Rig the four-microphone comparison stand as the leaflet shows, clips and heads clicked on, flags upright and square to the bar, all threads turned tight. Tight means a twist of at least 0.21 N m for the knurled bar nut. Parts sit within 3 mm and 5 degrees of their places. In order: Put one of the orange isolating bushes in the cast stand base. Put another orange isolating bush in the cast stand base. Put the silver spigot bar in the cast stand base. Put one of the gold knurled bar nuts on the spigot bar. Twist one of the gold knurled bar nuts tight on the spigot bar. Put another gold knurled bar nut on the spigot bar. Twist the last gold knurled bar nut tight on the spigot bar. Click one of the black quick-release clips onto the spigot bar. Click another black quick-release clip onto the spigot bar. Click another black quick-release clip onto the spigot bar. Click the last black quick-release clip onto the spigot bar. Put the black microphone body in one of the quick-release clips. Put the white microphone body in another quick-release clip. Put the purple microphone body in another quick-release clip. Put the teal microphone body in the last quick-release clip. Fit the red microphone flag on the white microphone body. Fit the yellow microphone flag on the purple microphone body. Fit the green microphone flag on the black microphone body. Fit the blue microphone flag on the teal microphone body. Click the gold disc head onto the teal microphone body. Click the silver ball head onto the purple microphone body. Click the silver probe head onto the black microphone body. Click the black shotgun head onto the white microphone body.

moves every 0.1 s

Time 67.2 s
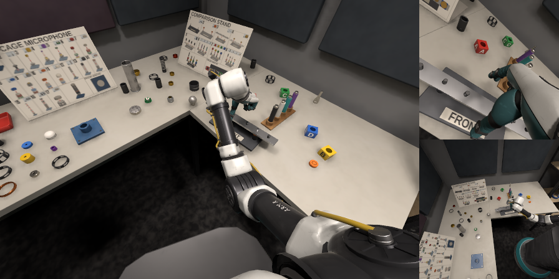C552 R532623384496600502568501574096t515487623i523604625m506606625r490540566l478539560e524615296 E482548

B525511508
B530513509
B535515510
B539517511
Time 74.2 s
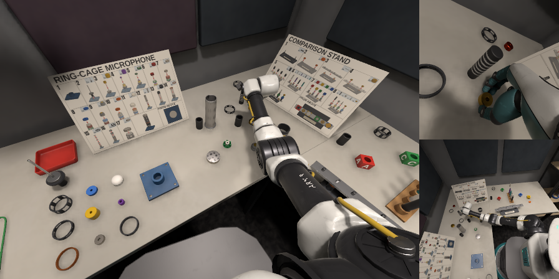C552 R554645417500600500509500600025t515526625i524564626m506568625r490540566l479539560e545598313 E482548

Rt499500500i500499500m500496501
Rm500495500
Rt500500499m500494499
Rt501507499i499495499m500498499
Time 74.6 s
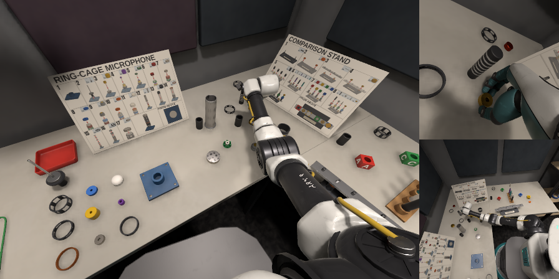C552 R554645417500600500509500600024t515525625i524563626m506563626r490540566l479539560e545598313 E482548

Rt502516497i499491498m500496498r500500498l500501498
Rt502519495i499491497m500495497r500500497l501500497
Rt501517495m500494497l501500497
R500495498t501517495i498491497m500493497r500500497l501500497
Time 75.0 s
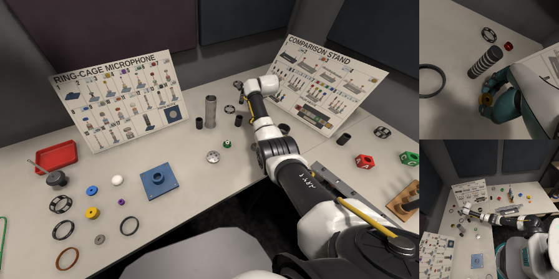C552 R554645417500600500509500600020t515528624i524562626m506564625r490540563l479539557e545598313 E482548

R500492498t501516496i498490497r500500497
R500484498t502516496m499492497l500500498
R499476498r500500497l500500498
R499467497500498500500t502517495l500500498
